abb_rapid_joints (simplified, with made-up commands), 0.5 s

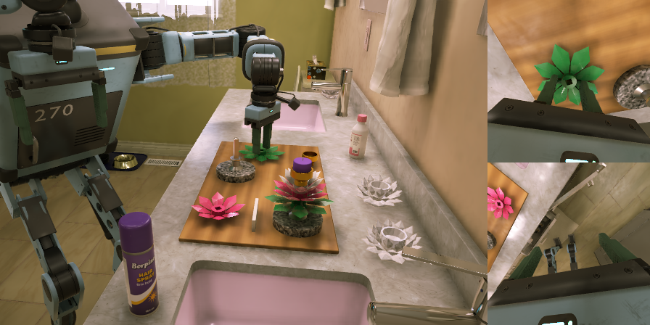R joints 148 39 -91 106 -68 98 -111, 470 -167 221, 0 0 -100, 0 -100 0, 110. L joints 134 73 -106 119 90 -83 55, 439 361 33, 0 0 -100, 16 -99 0, 43. Torso joints 309. Base. Camera 1077 -404 426, -62 67 -41, 73 68 2
T_ROB_R: MoveAbsJ [147.7,39.1,-91.5,106.3,-67.9,97.9,-111.5], v10, fine, tool0;
T_ROB_R: g_MoveTo 110.0;
T_ROB_L: MoveAbsJ [134.1,72.5,-106.2,119.1,90.2,-83.2,55.3], v10, fine, tool0;
T_ROB_L: g_MoveTo 42.6;
Set_torso [309.4];
Set_base [0.0,0.0,0.0];

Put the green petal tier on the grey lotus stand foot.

T_ROB_L: MoveAbsJ [135.8,72.1,-109.0,119.0,90.0,-81.7,55.4], v30, fine, tool0;
Set_base [-0.1,0.1,0.0];
